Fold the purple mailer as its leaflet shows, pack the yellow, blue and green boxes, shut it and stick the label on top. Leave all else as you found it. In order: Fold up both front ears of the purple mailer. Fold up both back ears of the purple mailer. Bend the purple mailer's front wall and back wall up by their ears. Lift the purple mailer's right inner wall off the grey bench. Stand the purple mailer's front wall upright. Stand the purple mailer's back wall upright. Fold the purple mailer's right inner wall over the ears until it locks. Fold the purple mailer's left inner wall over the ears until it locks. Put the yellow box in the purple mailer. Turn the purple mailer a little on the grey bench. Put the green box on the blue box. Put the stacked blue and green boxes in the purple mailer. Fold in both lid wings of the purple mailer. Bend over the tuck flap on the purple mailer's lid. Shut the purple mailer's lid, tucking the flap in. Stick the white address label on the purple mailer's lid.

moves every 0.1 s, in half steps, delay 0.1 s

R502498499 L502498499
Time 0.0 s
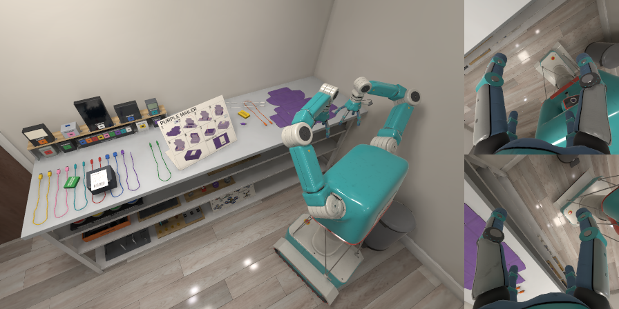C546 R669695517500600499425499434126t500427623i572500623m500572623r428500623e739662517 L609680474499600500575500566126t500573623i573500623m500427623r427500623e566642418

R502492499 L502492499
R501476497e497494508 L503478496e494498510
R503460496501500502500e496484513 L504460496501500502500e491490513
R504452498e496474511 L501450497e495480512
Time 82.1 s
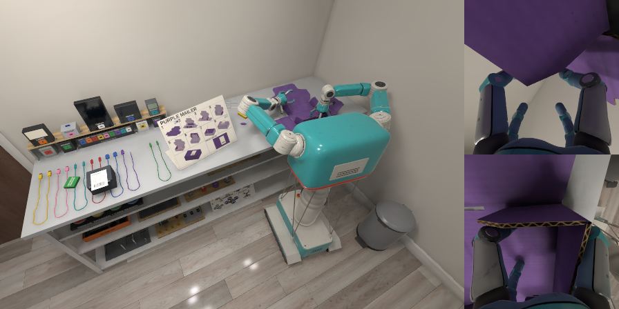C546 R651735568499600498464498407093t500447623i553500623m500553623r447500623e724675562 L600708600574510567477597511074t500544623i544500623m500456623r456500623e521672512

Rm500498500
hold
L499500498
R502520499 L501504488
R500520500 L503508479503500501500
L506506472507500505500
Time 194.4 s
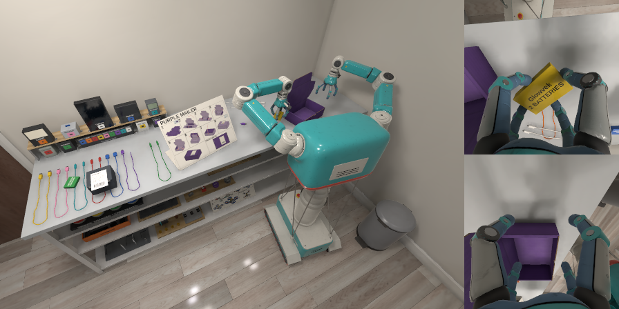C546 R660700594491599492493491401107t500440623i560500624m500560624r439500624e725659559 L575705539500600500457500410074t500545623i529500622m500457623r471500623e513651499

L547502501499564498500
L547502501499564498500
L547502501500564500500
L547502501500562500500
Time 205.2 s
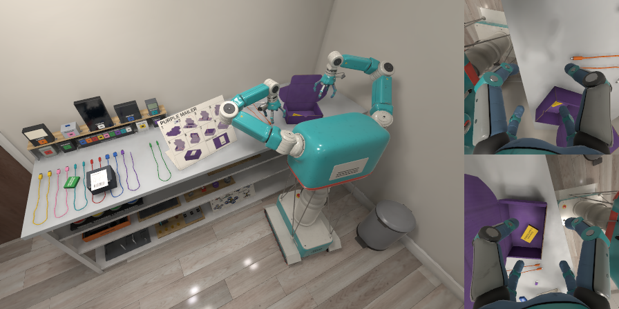C546 R641678559500600500439500421094t500447623i554500623m500555623r446500623e713642556 L564696524523597512408518533094t500554623i553500623m500446623r446500623e495657476

L499494494
hold
hold
hold
hold
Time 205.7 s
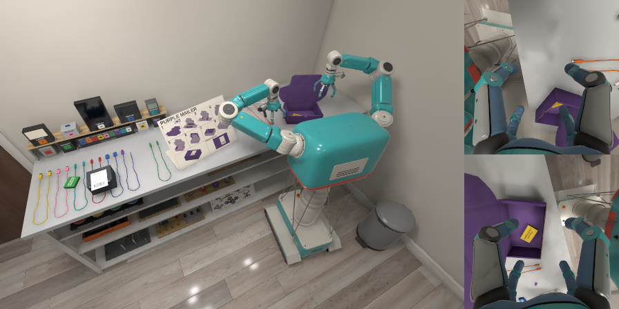C546 R641678560500600500439500421094t500447623i554500623m500555623r446500623e711642556 L563696523523597512407518532094t500554623i553500623m500446623r446500623e495656473

hold
hold
R500496500
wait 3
B500500501
B500500506
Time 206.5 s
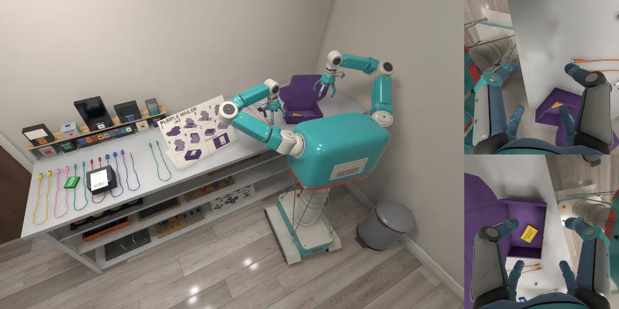C546 R641678560500600500439500421094t500447623i554500623m500555623r446500623e711642556 L563696523523597512407518532094t500554623i553500623m500446623r446500623e495656473

B499500512
B499500520
R502496495 B499501526
B498502532
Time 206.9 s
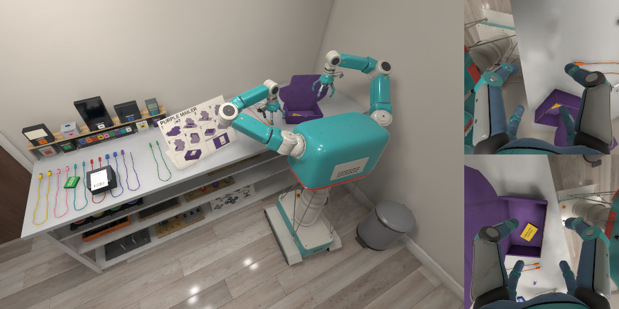C546 R638678560500600500441500419094t500447623i554500623m500555623r446500623e709642558 L562696520522597512406518529094t500554623i553500623m500446623r446500623e495656469

L499498498 B498503537
R499498498 B498504542
B498505547
R498498501 B497507553
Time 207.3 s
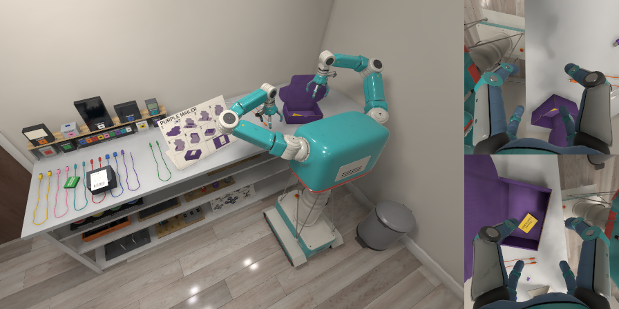C546 R628678559500600500450500413094t500447623i554500623m500555623r446500623e698642565 L557695511521597515403518519094t500554623i553500623m500446623r446500623e495656453

B497508558
B497510565
L499498498 B497512568
L499498498 B496514572
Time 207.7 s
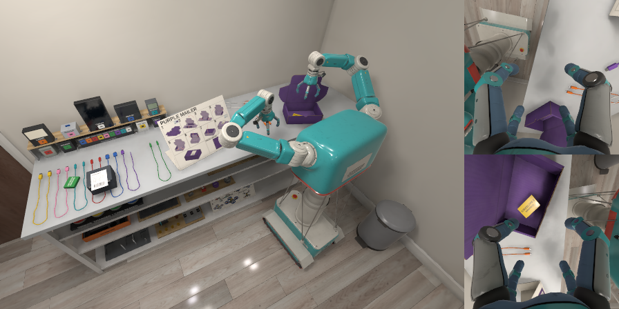C546 R612678556500600500465500406094t500447623i554500623m500555623r446500623e681642574 L550695497518597518402518502094t500554623i553500623m500446623r446500623e499656429

R499498498 B496516575
B497519580
B497521586
L499498498 B498523588
